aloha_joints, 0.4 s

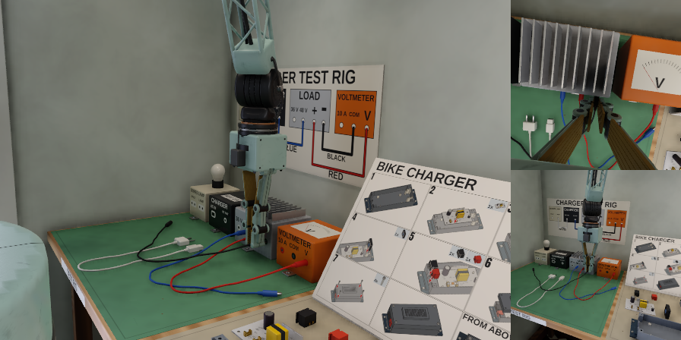R joints 55 54 100 0 26 35, 487 -648 58, 0 1 -100, -100 0 0, 10. Torso joints 230. Camera -359 -100 398, 83 -53 -18, -54 -84 2
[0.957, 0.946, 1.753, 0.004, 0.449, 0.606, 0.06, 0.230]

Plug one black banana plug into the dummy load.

[0.968, 0.956, 1.719, -0.005, 0.468, 0.606, 0.00, 0.230]
